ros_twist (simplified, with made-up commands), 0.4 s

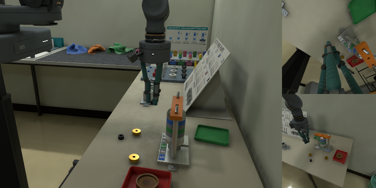R 566 62 119, 0 0 -100, 100 0 0, 18. Base. Camera 658 -694 429, -17 92 -36, 98 18 1

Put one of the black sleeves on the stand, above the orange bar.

twist: {linear: {x: 0.103, y: -0.072, z: 0.148}, angular: {x: 0.00, y: 0.00, z: 0.00}}
gripper: {position: 0.013}
cmd_vel: {linear: {x: 0.000, y: 0.000}, angular: {z: 0.000}}
